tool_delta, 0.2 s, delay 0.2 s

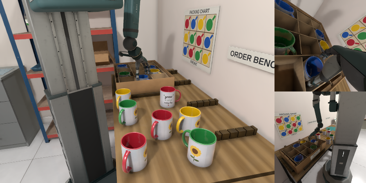R 18 329 1002, 3 100 -3, 61 1 79, 86, tips 15 -4 124, 21 97 125, 4 98 125. Base. Camera 442, -2 41 91, 100 5 0

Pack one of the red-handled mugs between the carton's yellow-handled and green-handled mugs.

R460491465500499508505t500498500i500502500m500503500 B500500500
